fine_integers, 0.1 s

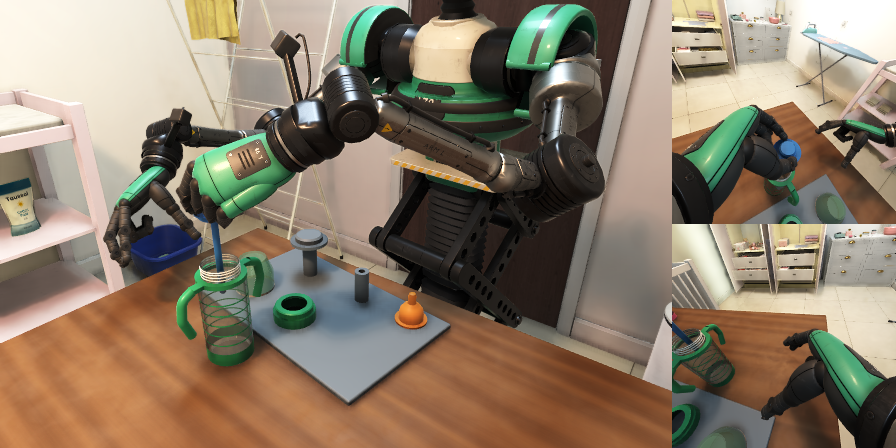R 663 -110 113, 0 64 -77, 100 1 1, 96, tips 15 -12 123, 23 106 124, 6 106 125, -10 40 67, -21 39 59. L 660 73 239, -10 -69 -71, -99 14 1, 18, tips 15 -23 125, 15 -68 125, 7 -45 63, -10 -42 56, -22 -42 51. Base. Camera 920 577 461, -62 -66 -42, -73 69 -1
66297,-10969,11250,-18102,-18275,-6632,9600,1505,-1228,12299,2323,10555,12429,611,10630,12534,-1014,3991,6661,-2103,3914,5931,65999,7341,23865,16240,-18598,6564,1836,1495,-2320,12464,1505,-6836,12527,657,-4476,6299,-964,-4219,5617,-2172,-4177,5058,0,0,0

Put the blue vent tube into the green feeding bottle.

66273,-10999,11260,-18100,-18278,-6639,9600,1492,-1200,12307,2312,10562,12425,593,10631,12533,-1025,4030,6654,-2072,3912,5931,65931,7339,19565,16247,-18603,6570,304,1596,-3809,12139,1690,-5406,12155,658,-4400,6349,-973,-4235,5604,-2123,-4133,5095,0,11,0
